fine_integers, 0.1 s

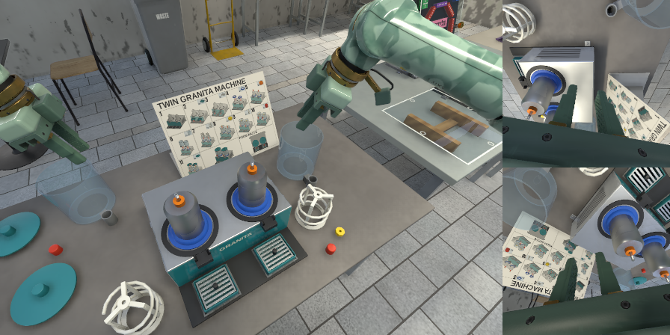R 574 -114 338, 16 38 -91, -98 18 -9, 27. L 486 343 325, 9 -26 -96, 96 27 2, 27. Base. Head 0 49. Camera 153 0 656, 66 0 -75, 0 -100 0
57371,-11395,33848,-17790,20968,2747,2719,48579,34283,32480,17603,23110,-2220,2707,0,0,0,1,8497

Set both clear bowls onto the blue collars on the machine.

59446,-13731,31853,-15915,21536,2920,2718,49179,38992,31119,15697,24126,-2080,2707,7,0,-4,-14,8495
